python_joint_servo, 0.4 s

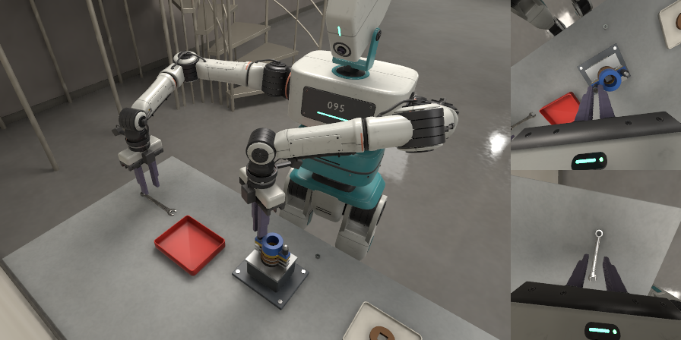R joints 99 76 -108 89 -88 81 -72, 435 -494 922, 0 0 -100, -100 9 0, 35. L joints 114 -1 -113 76 -60 75 40, 465 -45 1015, 1 0 -100, 46 89 0, 12. Torso joints 396. Base. Camera 952 241 1671, -66 -41 -63, -53 85 1
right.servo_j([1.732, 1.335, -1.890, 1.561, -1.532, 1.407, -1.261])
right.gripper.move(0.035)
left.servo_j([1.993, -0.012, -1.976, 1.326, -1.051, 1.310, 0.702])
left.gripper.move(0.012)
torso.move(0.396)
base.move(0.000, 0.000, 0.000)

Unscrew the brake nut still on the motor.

right.servo_j([1.730, 1.335, -1.891, 1.560, -1.531, 1.405, -1.261])
left.servo_j([2.075, -0.059, -2.098, 1.318, -0.912, 1.236, 1.559])
left.gripper.move(0.000)
